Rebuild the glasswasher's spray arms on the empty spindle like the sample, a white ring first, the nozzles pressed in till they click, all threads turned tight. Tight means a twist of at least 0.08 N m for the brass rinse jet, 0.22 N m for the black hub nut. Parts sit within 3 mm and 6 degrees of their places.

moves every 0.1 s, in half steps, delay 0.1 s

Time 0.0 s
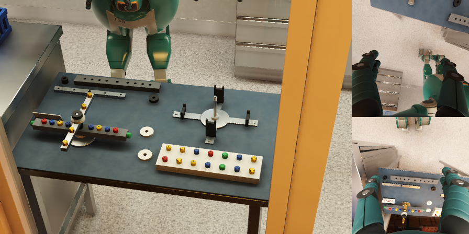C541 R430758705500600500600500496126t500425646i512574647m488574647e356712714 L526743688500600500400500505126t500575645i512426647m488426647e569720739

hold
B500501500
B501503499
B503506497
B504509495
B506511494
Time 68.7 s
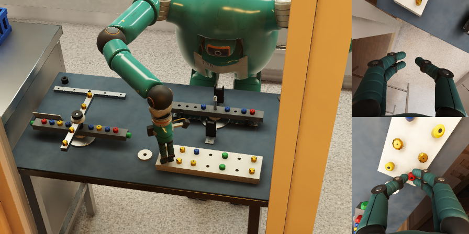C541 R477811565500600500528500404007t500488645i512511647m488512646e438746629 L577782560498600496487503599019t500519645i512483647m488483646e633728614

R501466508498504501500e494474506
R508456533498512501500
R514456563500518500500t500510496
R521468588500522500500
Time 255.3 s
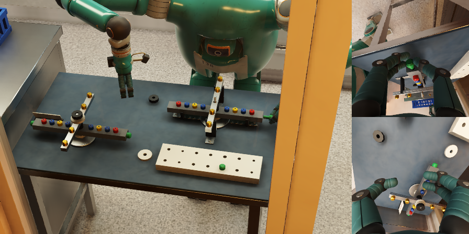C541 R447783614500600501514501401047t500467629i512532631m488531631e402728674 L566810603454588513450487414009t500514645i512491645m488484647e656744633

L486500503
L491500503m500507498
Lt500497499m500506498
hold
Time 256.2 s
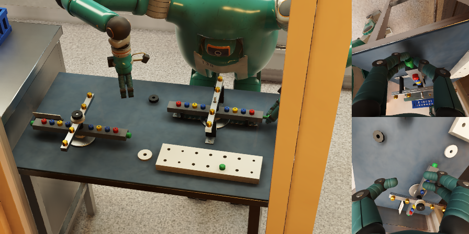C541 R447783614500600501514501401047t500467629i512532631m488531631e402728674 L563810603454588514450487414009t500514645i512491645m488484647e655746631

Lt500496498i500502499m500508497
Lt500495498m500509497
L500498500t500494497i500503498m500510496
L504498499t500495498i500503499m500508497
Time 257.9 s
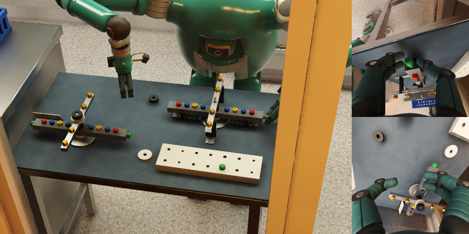C541 R447783614500600501514501401047t500467629i512532631m488531631e402728674 L564810603454588514450487414025t500522645i512480646m488479647e655745632

L534500494
L532500495
L525500504
L516498516
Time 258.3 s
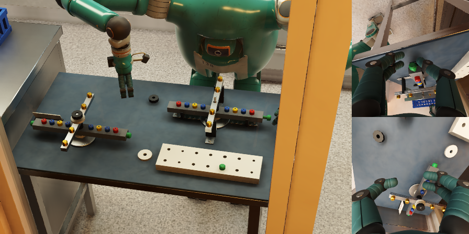C541 R447783614500600501514501401047t500467629i512532631m488531631e402728674 L570810603454588513450487414025t500522645i512480646m488479647e658742637

L504498524
L497498527
L490500519
L486500509
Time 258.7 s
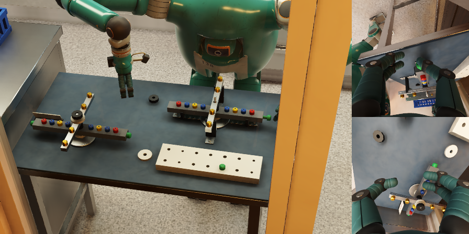C541 R447783614500600501514501401047t500467629i512532631m488531631e402728674 L570810608454588513450487414025t500522645i512480646m488479647e659740640

L484500503
L482500504
L477500506t500502501
L475498507t500504502
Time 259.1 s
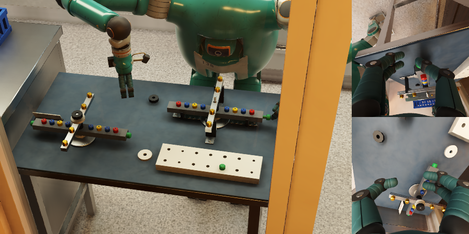C541 R448783614500600501514501401047t500467629i512532631m488531631e402728674 L568810608454588513451487414022t500518644i512480646m488479647e658742637

L475498507t500506502
L473498507t500507503e492502484
L473500507t500508503e489506481
L470500511t500509503
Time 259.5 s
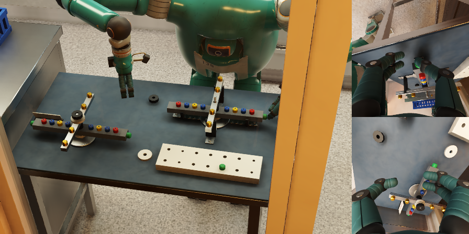C541 R448783614500600501514501401047t500467629i512532631m488531631e402728674 L565810608455588512451487414020t500516644i512480646m488479647e657742635

Lt500511504
L473500514501504504500t500513504
Lt500515505
Lt500516505
R497500497 L477500512t500518505
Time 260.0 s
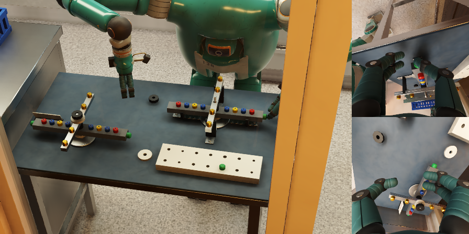C541 R448783614500600501514501401047t500467629i512532631m488531631e402728674 L565810608455589511452487413019t500516643i512480646m488479647e656742635

R503498480 L491500510t500519505
R512496456500502500500 L506498504t500523505i500496501m500497500
R521496427500504500500 L513490500t500528503i500492501m500493500
R530500405500506500500 L517476494t500524501i500492500
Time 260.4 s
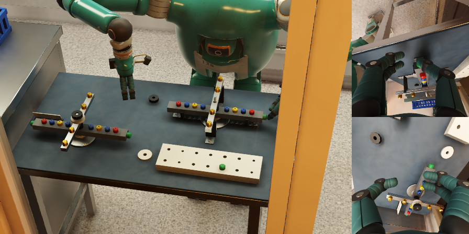C541 R450782608500600501513501401047t500467629i512532631m488531631e406728665 L567809609454588513451487414033t500527647i512478647m488478647e657740638

R534506397500506500500 L517450494t500506499
R534516399e557506421 L516428497t500490499
R529540409498504501500e554514430 L524420496t500486499i500499500
R526566423498506501500 L539426490t500490499
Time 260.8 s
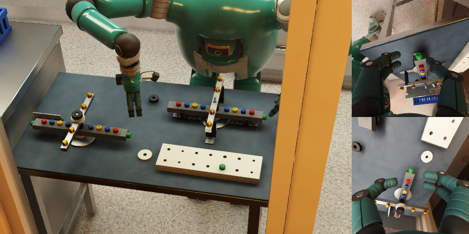C541 R457785586500600501510501400047t500467629i512532631m488531631e418730647 L570798608454588513451487414049t500537647i512471647m488472647e659735644

R517588447498506501500 L559452486t500495499
R510596467498506501500 L572480483
R505582483 L565498486
R502560493 L547506490
